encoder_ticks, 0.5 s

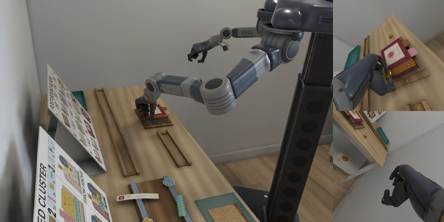R joints 105 75 -102 110 82 -33 -36, 437 -395 141, 33 -17 -93, 83 53 20, 20, tips 16 23 106, 17 72 107, 6 44 74, -10 40 66, -21 39 59. L joints 47 66 -97 76 84 -44 -27, 551 147 32, 0 1 -100, -61 79 0, 15, tips 18 -26 107, 18 -67 108, 7 -45 63, -10 -43 56, -22 -41 51. Torso joints 591. Base. Camera 235 1258 639, 19 -88 -44, -97 -23 4
3247,2904,892,3296,2976,1669,1640,20,16,23,106,17,72,107,6,44,74,-10,40,66,-21,39,59,2578,2803,946,2917,3007,1544,1737,15,18,-26,107,18,-67,108,7,-45,63,-10,-43,56,-22,-41,51,591,0,0,2048

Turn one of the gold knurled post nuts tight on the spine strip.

3247,2905,894,3297,2977,1668,1641,19,16,23,106,16,72,107,6,44,74,-10,40,66,-21,39,60,2573,2658,1015,3072,2379,1358,2551,15,17,-26,107,17,-68,107,6,-43,73,-10,-41,62,-21,-39,56,590,0,0,2048
